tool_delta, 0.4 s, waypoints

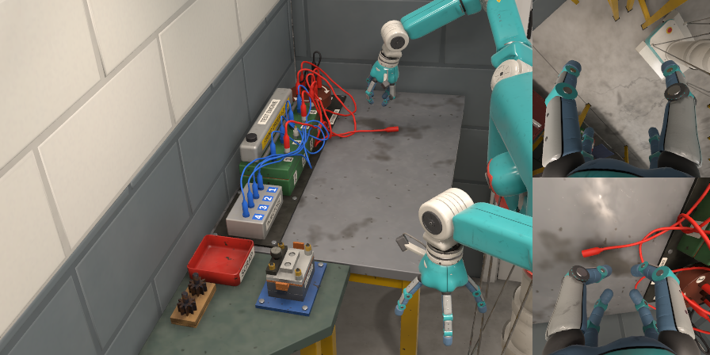R 255 966 1850, -19 97 15, -57 -24 79, 39, tips 0 -26 123, 26 0 123, 0 26 123, -26 0 123. L 235 897 889, 0 100 1, 4 -1 100, 126, tips 0 73 123, 73 0 123, 0 -73 123, -73 0 123. Base. Camera 1881, -5 55 83, 100 9 0

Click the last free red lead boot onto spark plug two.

R492484516513486568501t500499500i501500500m500500500r500500500 L500500500
